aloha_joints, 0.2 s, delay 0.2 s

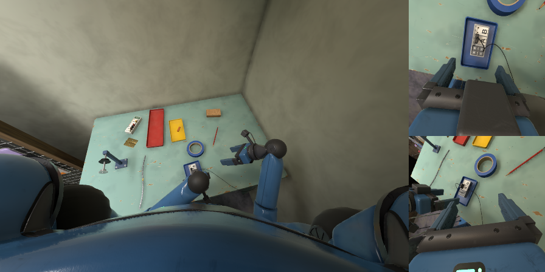R joints 5 -7 133 46 -111 146, 384 -91 195, 15 67 -73, 82 -50 -28, 94. L joints -53 -17 134 -19 -111 67, 284 62 106, 30 12 -95, 38 -92 0, 94. Torso joints 700. Base. Camera 99 5 812, 53 4 -84, 8 -100 0
[-0.920, -0.302, 2.341, -0.340, -1.935, 1.172, 1.00, 0.087, -0.120, 2.325, 0.810, -1.936, 2.544, 1.00, 0.700, 0.000, 0.000, 0.000]

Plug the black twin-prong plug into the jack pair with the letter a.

done
